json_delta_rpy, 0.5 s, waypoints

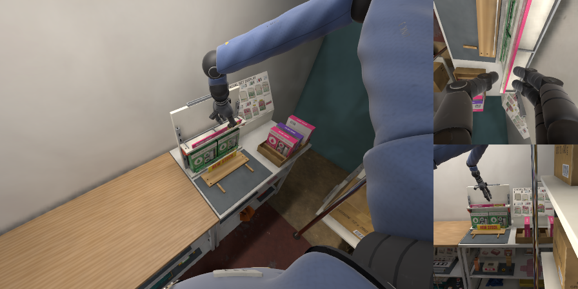R 807 -210 1196, 29 -22 -93, 83 54 13, 28, tips 0 -26 177, 15 24 178, -15 24 178. Base. Camera 138 -21 1745, 68 -14 -72, -20 -98 0

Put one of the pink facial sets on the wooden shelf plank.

{"arm": {"position": {"x": -7.7, "y": -132.8, "z": -8.7}, "rotation": {"roll": -10.3, "pitch": -14.0, "yaw": 29.2}, "grip": 0.32, "thumb": {"thumb_x": 0.0, "thumb_y": -10.2, "thumb_z": -0.1}, "index": {"index_x": 0.0, "index_y": 11.0, "index_z": 0.0}, "middle": {"middle_x": 0.0, "middle_y": 10.7, "middle_z": 0.0}}, "base": {"forward": 0.0, "left": 0.1, "turn_left": 0.1}}
